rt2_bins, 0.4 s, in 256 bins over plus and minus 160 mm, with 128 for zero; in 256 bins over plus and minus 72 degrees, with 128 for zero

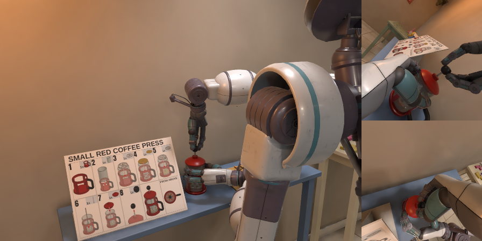R 637 239 210, -27 22 -94, 74 -58 -34, 22, tips 22 36 153, 33 77 155, 8 80 154. L 623 236 107, 93 34 -13, 35 -94 1, 81, tips 22 -8 153, 29 -107 154, 6 -112 154. Base. Camera -525 583 699, 93 -23 -29, -25 -97 -3

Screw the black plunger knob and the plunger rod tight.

0 129 130 128 128 127 210 188 128 124 128 128 131 128 128 132 128 128 128 128 128 128 128 113 128 128 128 128 128 128 128 128 128 128 128 128
